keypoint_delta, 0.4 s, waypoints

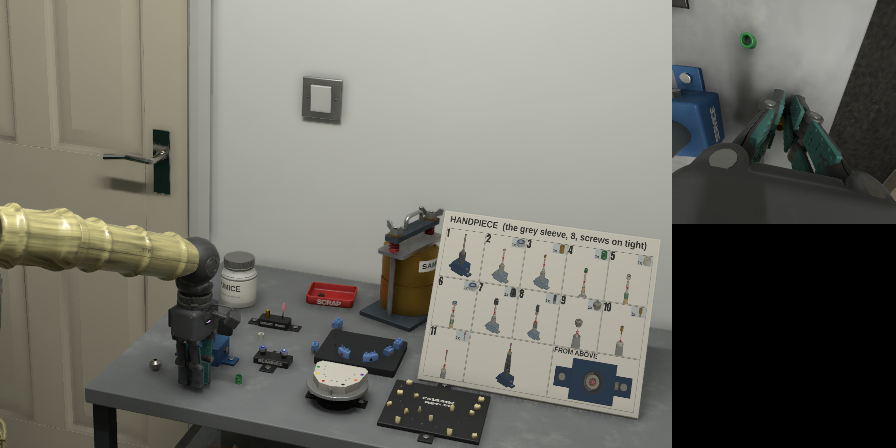R -219 872 1558, 0 100 0, -44 0 -90, 11. Base. Camera 896, 2 34 94, 100 -5 0

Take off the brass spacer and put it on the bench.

R500500501507501513493501484 B500500500
